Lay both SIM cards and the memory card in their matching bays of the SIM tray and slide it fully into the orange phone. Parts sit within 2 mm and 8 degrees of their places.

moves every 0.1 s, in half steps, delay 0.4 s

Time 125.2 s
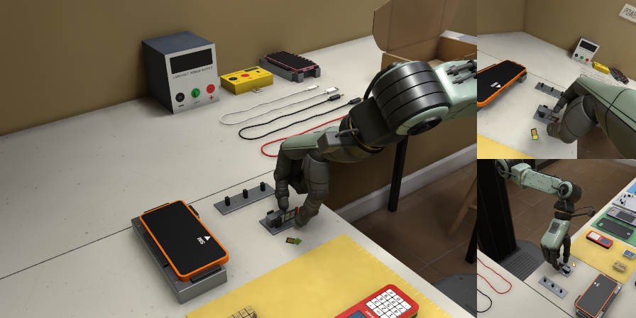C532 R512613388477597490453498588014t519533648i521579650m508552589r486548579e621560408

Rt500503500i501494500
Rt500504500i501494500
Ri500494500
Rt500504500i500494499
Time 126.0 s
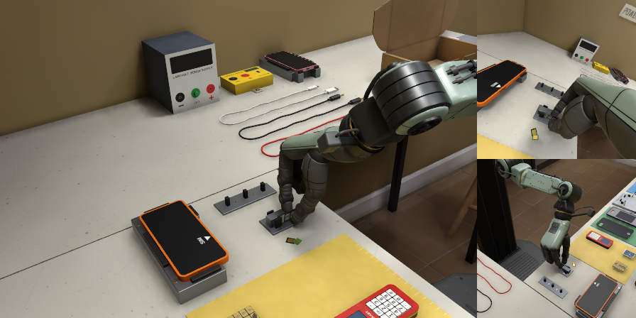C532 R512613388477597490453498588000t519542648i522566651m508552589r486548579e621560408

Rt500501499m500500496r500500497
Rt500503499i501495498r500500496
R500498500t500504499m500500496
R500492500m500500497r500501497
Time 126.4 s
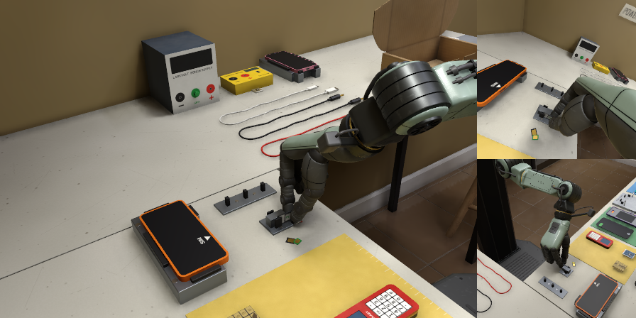C532 R512613388477597490453498588000t519545649i522563651m508552589r486548579e621560408

R500488500i500497499
R500490500
R500488500
R500484500
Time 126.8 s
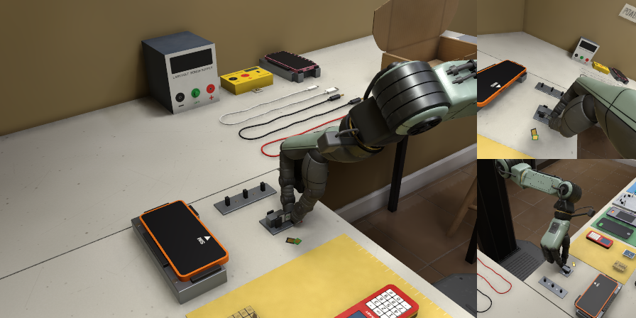C532 R512613388477597490453498588000t520544648i523561650m508552585r486548575e621560408

R500482500
R500482500
R500484500
hold
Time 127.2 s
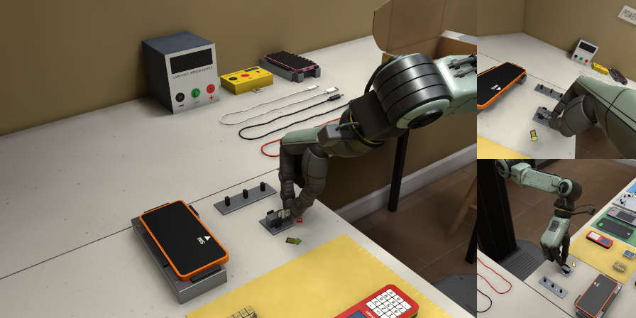C532 R512610388477597490453498588000t519545648i522562650m508552583r486549574e621560408

hold
hold
hold
hold
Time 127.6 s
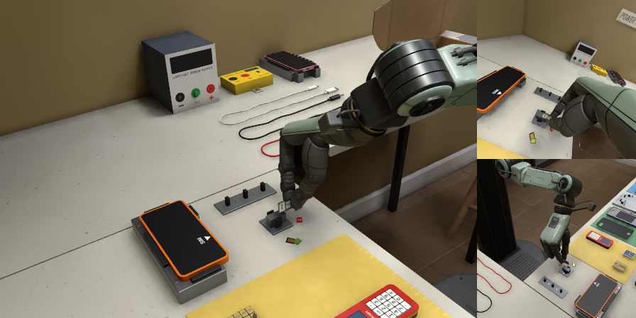C532 R512607388477597490453498588000t519545648i522562650m508552583r486549574e621560408

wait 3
R481500494493500492500
R462498488488500485500
R451498488486500480500
R448502487485500478500
R446502486485502478500
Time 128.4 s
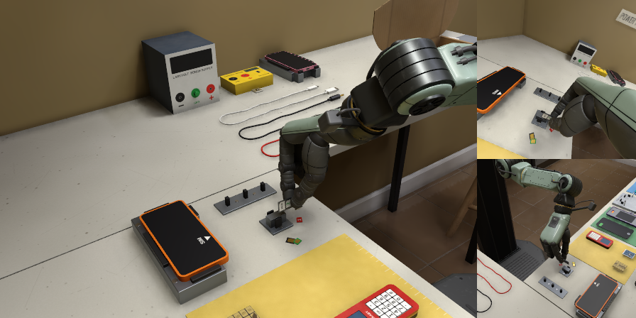C532 R512606388477597490453498588000t519545648i522562650m508552583r486549574e621560408

R448506485485502478500
R448510487486500480500
R453514487487500481500
R467520491491500486500
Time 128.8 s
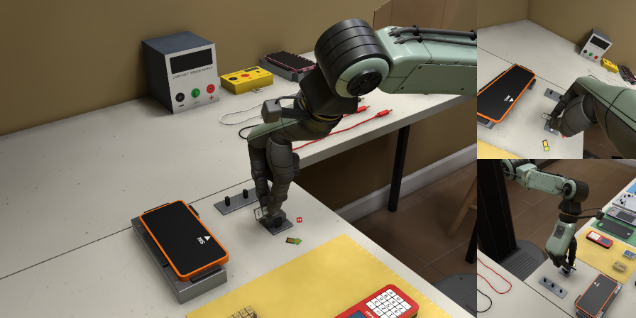C532 R502607385492597478454516587000t519545648i522562650m508552583r486549574e606556404

R481524494495500491500
R493522498
R497514499
R500508500
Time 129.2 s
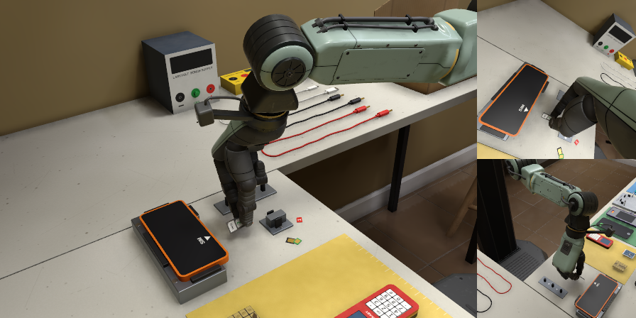C532 R492609382506595469458531585000t519545648i522562650m508552583r486549574e588547401

hold
hold
hold
Rt500501500i500498500
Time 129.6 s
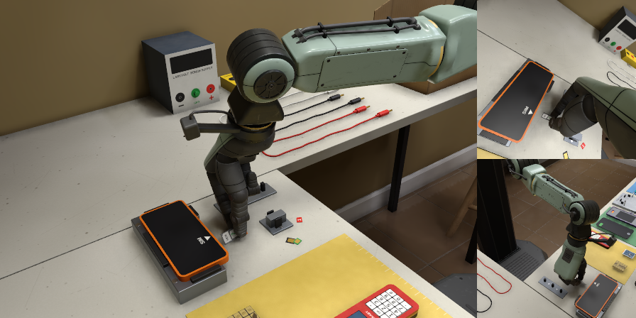C532 R490613381510594466459534584000t519545648i522562650m508552583r486549574e583544401

R500498500t500499500i500499500
Ri500501500
hold
Rt500499500i500502500
Ri500502500
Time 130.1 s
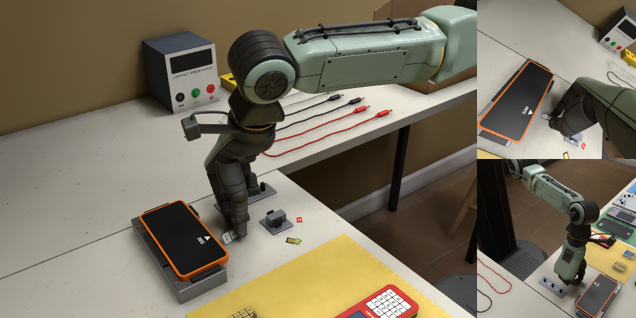C532 R490614381509594467459534585000t519545648i522562650m508552583r486549574e583544401

Rt500495500i499505500
Rt500492500i498511500m500500503r500499503
Rt501489500i498516500m500500505r500499504
Ri498516500m500500503r500499505
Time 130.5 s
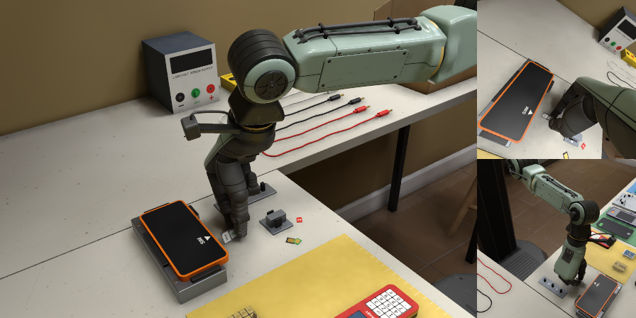C532 R490614381509594467459534585000t519544648i522563650m508552583r486549574e583544401

Rt500496500i498515500m500500503r500500503
Ri498513501r500500502
R500502500t500501500m500500502
R501502502i498510502
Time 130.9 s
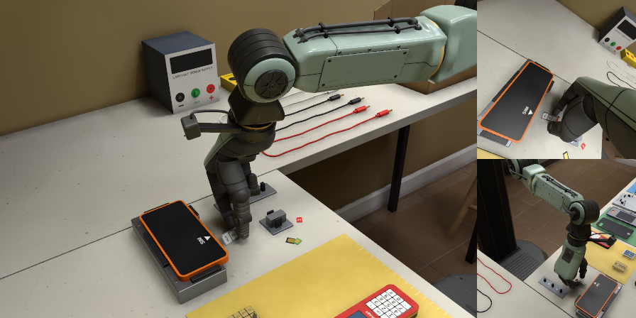C532 R490613381509594466459534585010t519534648i521572649m508552587r486548577e583544401

R499500503
R500500504
R498500505i499506502
R498502505
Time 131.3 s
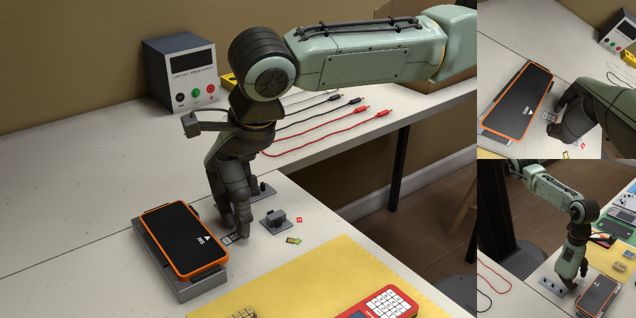C532 R490613381509594467459534584015t519532648i520580649m508552589r486548579e583544401

R500502504i499503501
R500502504
Ri499502500
Ri500501500
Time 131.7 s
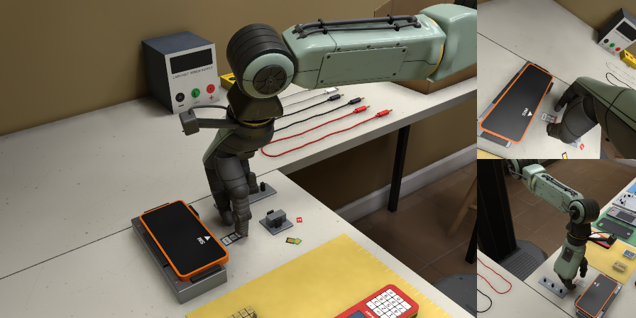C532 R489612382509594467459534585016t520533648i520584650m508552590r486548579e583544401

Ri500500501
hold
R500500500i500499500
hold
Ri500499499
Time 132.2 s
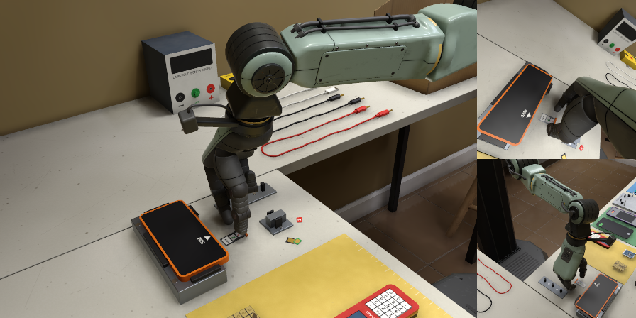C532 R489612383509594467459534585016t520533648i520583651m508552589r486548579e583544401

Ri500498499
R500500500
Ri500499500
R502494499
R504480500503500503500
R509474501510498509500
R515478501518496515500
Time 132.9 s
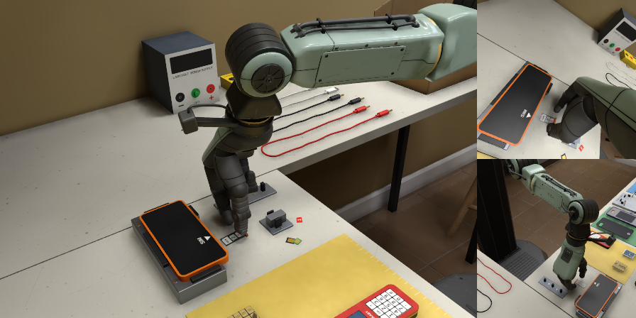C532 R489612382509594467459534585015t520533648i520580650m508552590r486548579e583544401

R520484501524494519500
R520488503525494521500
R520492503522496520500
R518492502518496515500
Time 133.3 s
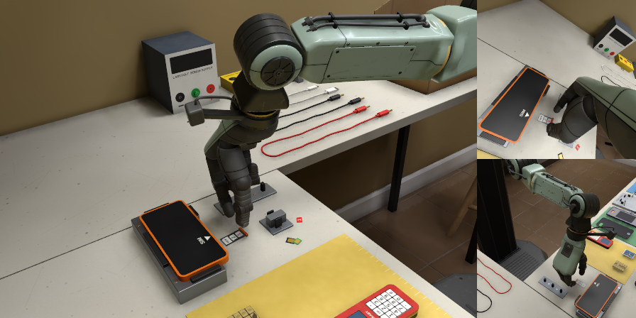C532 R490608383505596472457528586015t520533648i520580650m508552590r486548579e585546401

R511494500514496510500
hold
hold
R500502500500500500500
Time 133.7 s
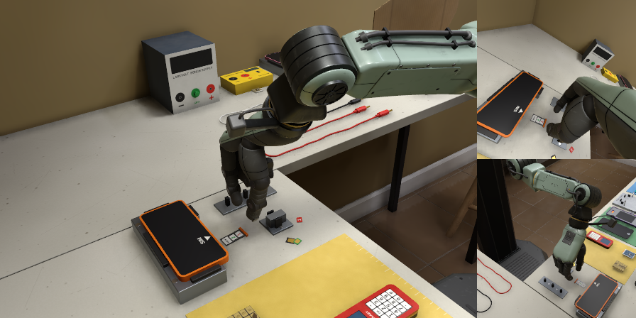C532 R494605384492599489451506587015t520533648i520580650m508552590r486548579e596551400

hold
Rt500499500i500501500
Rt500490502i499512502
Rt500476503i499523502
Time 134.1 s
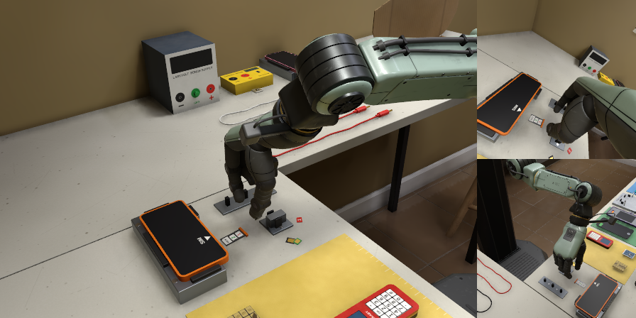C532 R495605384489599493450500586015t520533648i520580650m508552590r486548579e598552399

Rt500465501i499536499
Rt500466497i500532496
Rt500477496i500520496
Rt500489497
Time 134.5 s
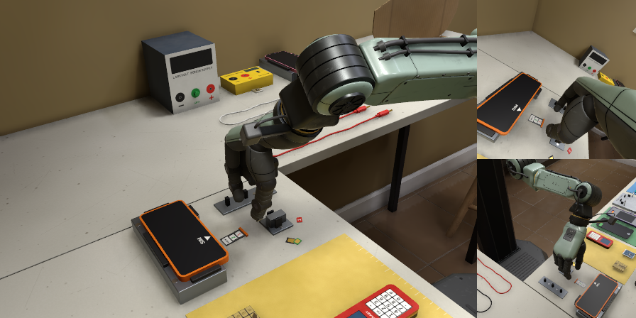C532 R495605384489599494450500586024t519527650i520588652m508552590r486548579e599552399

hold
hold
hold
Rt500504501i500497501
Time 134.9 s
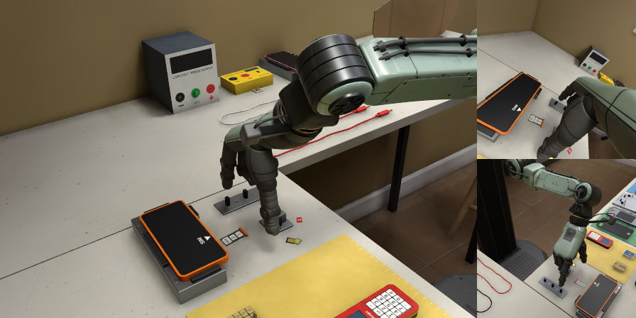C532 R495605384489599493450500586078t519491649i519623649m508552590r486548579e599552399

Rt500502501i500498501
hold
hold
hold
hold
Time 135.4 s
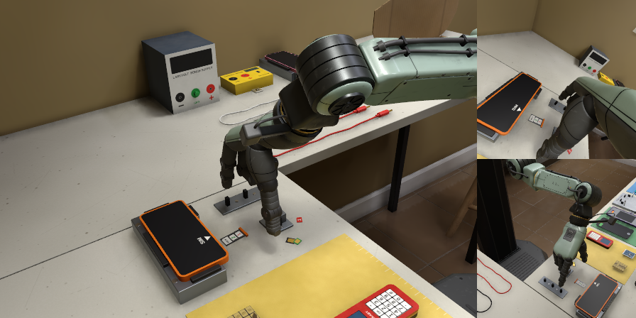C532 R495605384489599493450500586080t519489648i519623649m508552590r486548579e599552399

Rt500503501i500499501
Rt500505501i500497501
Rt500509502i500493502m500500497r500501498
R500502500t500502500i500498500m500501500r500500501
Rm500500501r500500501
Rt500503501i500498501m500500499r500500499
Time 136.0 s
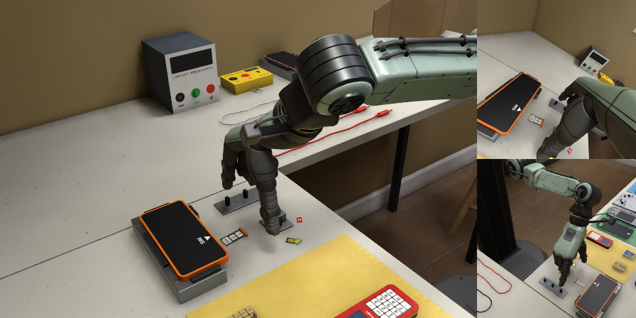C532 R495605384489599493450500586078t519490649i519622650m508552590r486548579e599552399

Rt500499500i500504499m500500501r501500500
Rt500501500i500504499m500500501r501500500
Rt500504500i500499500m500500499r500500499
Rt500509501i500493502m500500496r499500496
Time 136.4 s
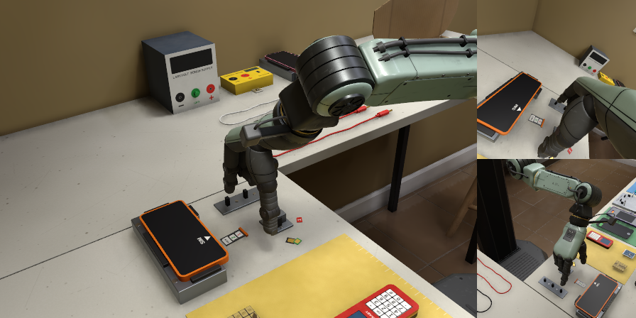C532 R495605384489599493450500586070t520494649i520614651m508553589r486548580e599552399

Rt500508501i500493502
Rt500494499i500505499m500500502r500500502
Rt500495499i500504499m500500503r500500503
Rt500493498i500508498m500500503r500500503
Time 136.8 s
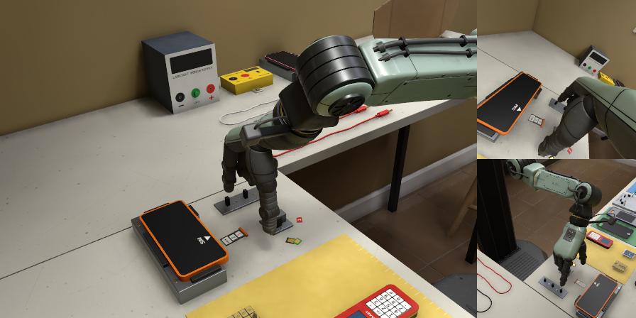C532 R495605384489599493450500586067t520498650i520615651m508553588r487549578e599552399

Rt500499499i500501499
Ri500499499r500500501
hold
Rt500505501i500498501m500500499r500500499
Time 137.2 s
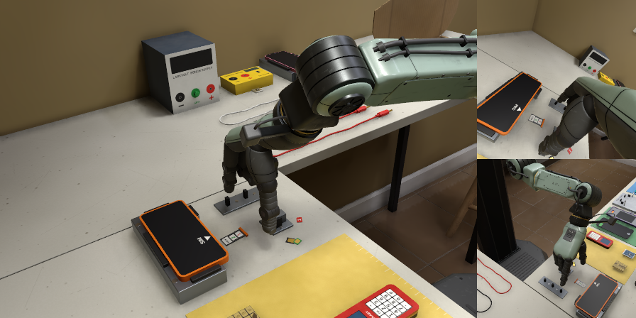C532 R495605384489599493450500586068t520498650i519616651m508553589r486548579e599552399

Rt500501500i500499500m500500501r501500500
Rm500500501r501500500
Rt500503500i500495500m500500499r500500499
R500502500t500508501i500492501m500499496r500500496
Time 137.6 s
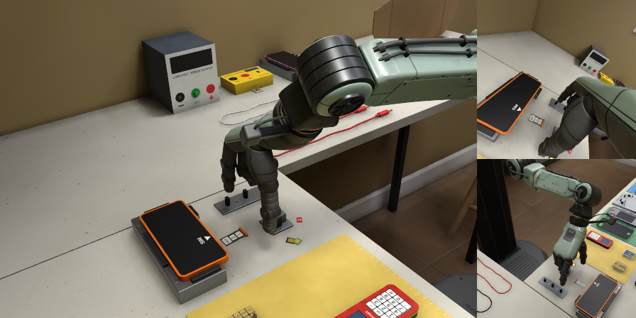C532 R495605384489599493450500586068t520497649i520616650m508553589r486548580e599552399

Rt500501500i500499500m500499500r499500501
Rt500501500i500499500m500500501r500500501
Rt500497499i500504499m500501502r500500503
Rr500500501
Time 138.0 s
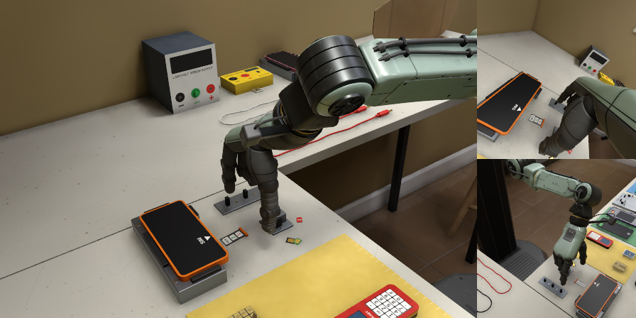C532 R495605384489599493450500586063t520500649i520612651m508553589r487548579e599552399

Rt500503500i500498500m500500499r500500499
Rt500501500i500500499m500500501r499500500
Rt500502500i500499500m500500501r500500501
Rt500506500i500495500m500500499r500500499
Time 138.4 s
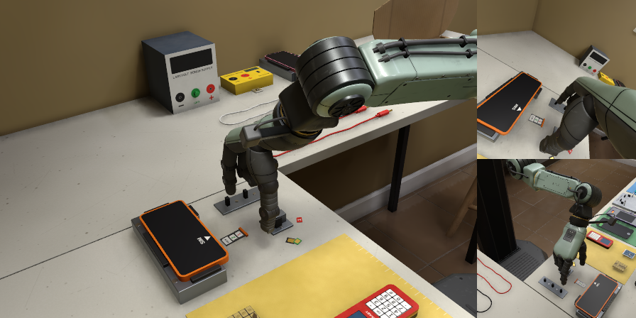C532 R495605384489599493450500586061t520502649i520611650m508552589r487548579e599552399

Rt500502500i500497500m500500499r501500500
Rt500503500i500496500
Rt499500500i500499500m500500501r500500501
Rt500501500i500498500
R500502500t500505500i500494500m500500498r500500498
Rt500502500i500497500m500500501r499500500
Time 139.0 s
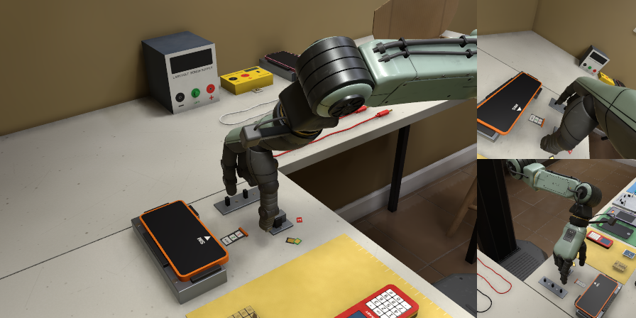C532 R495605384489599493450500586054t520506649i520606650m508552589r487548579e599552399

Rt500502500i500498500m500500501r500500501
Ri500501500r500500501
Ri500498498
Rt500502498
Rt500504499i500496499m500500499
Rt500508500i500493500m500500496r500500497
Rt500500499i500499497m499500500r500500501
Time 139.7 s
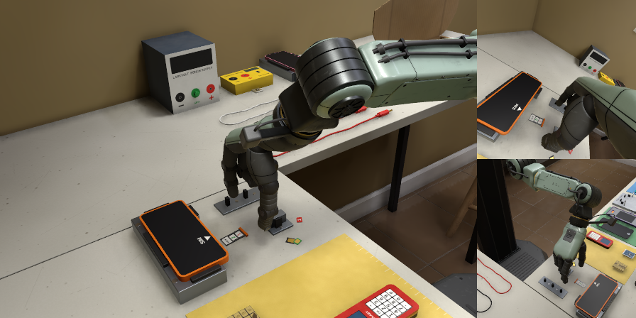C532 R495606384489599494450500586049t520510649i520602650m508552590r487548580e599552399

R501502502t500501494i500500495m500500501r500500501
Rt500499500i500501500r500500501
Rt500497501i500501498
Rt500501497i500499495
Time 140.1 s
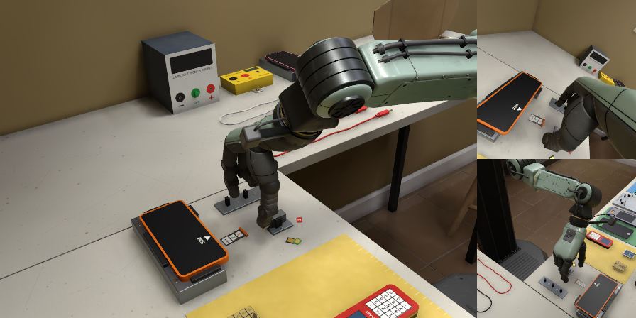C532 R495606384489599493450500586042t520514648i520597648m508553588r487548579e599552399

Rt500503495i500500499
Rt500504500i500497501m500500499r500500499
Rt500500498i500499497m500500501r500500501
Rt500501498i500500499r500500501
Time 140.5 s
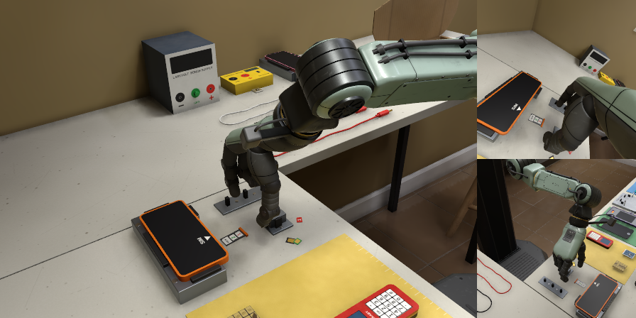C532 R495606385489599493450500586043t520513647i520597646m508552589r487548579e599552399

Rt499503497i500498500m500500499r500500499
Rt499500498i500500498m500500499r500501500
Rt500499500i500500499r500501500
Rt500502500i500498499m500500499r500500499
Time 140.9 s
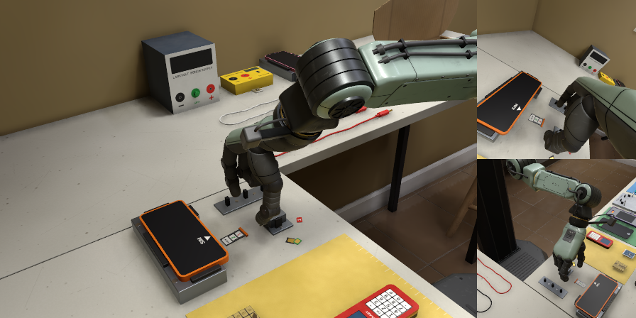C532 R495606385489599493450500586039t520516644i520595644m508553589r487548579e599552399

Rt501507499i501494499m500500496r500500496
Rt500499498i500501498m500500501r500499501
Rt501500492i501501494
Rt500498499i500502500m500500502r500500502
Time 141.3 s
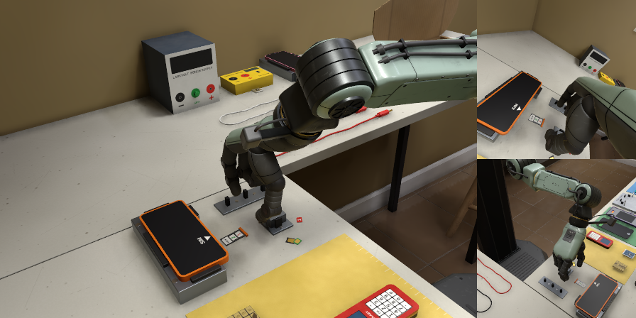C532 R495606385489599493450500586037t520517641i520594641m508552589r487549580e599552399

Rt500498499i500501499m500500501
R502502499t501502495i501498495
Rt500502497i500500499
Rt500504498i500497500m500500498r500500498
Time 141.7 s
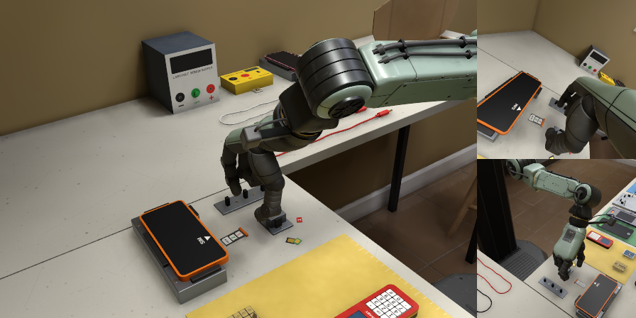C532 R495606385489599493450500586034t520519638i520593638m508552589r487548579e599552399

Rt501501496i501499496m500500501r500500501
Rt500501500i500498499m500500501r500500501
Rt500502500i500498499m500500498r500500499
Rt500501497i500499497m500501500r500500501
